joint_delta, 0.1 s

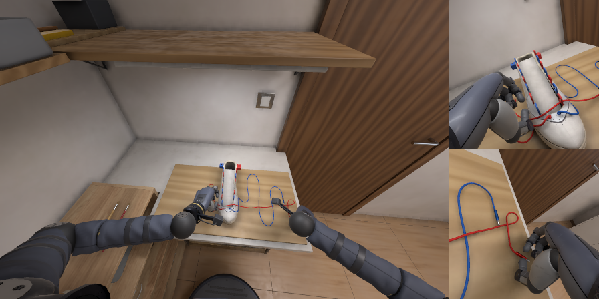R joints 11 47 -51 115 1 -89 100, 408 -282 870, 0 0 -100, 72 -70 0, 5, tips 17 32 106, 18 61 108, 7 43 74, -10 42 64, -22 40 59. L joints 30 44 -80 123 -18 -61 99, 436 62 952, 29 -34 -89, -95 -1 -30, 5, tips 17 -33 106, 18 -62 108, 7 -43 74, -10 -40 66, -21 -39 60. Torso joints 846. Base. Camera 132 7 1561, 71 6 -70, 8 -100 0

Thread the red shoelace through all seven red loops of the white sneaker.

R496499502498498496507500t500500500i500500500m500500500r500499501l501499501 L500500500500500500500501t500500500i500500500m500500500r500500499l500500500 B500500500
